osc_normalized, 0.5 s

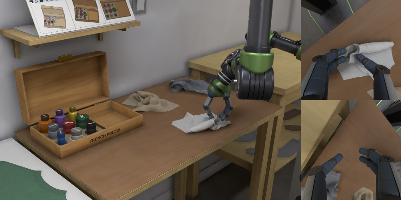R 402 -227 933, -1 0 -100, -77 64 0, 40, tips 0 -29 146, 12 28 146, -12 28 147. L 300 93 877, 0 0 -100, 57 82 0, 23, tips 0 21 146, 12 -19 147, -12 -19 147. Base. Camera -589 1193 1527, 70 -60 -39, -64 -77 1

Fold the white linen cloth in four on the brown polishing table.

[0.000, 0.000, 0.000, 0.000, 0.000, 0.000, 0.37, 0.000, 0.000, 0.000, 0.000, 0.000, 0.000, 0.000, 0.000, 0.000, -0.044, 0.025, 0.114, 0.000, 0.000, 0.000, 0.36, 0.000, 0.061, 0.002, 0.000, -0.057, -0.001, 0.000, -0.058, -0.001, 0.000, 0.000, 0.000]
